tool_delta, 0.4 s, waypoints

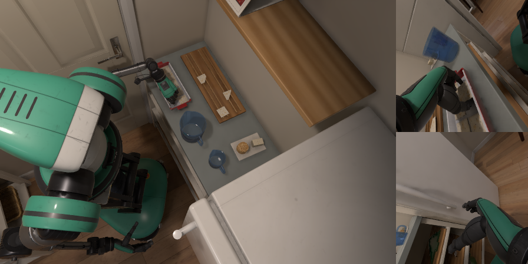R -163 1323 5, 74 11 66, 59 36 -72, 96, tips 15 -12 123, 21 106 124, 4 106 125, -13 107 122, -28 104 102. L -58 1225 677, 25 96 15, -50 0 87, 30, tips 15 -14 124, 15 -76 125, 6 -44 71, -10 -40 63, -21 -40 57. Base. Camera 2089, 7 93 37, 100 -7 0

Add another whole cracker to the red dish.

R500500500t500500500 L499498499508500498504t500502500i500496500m500500500r500500500l500500500 B500500500
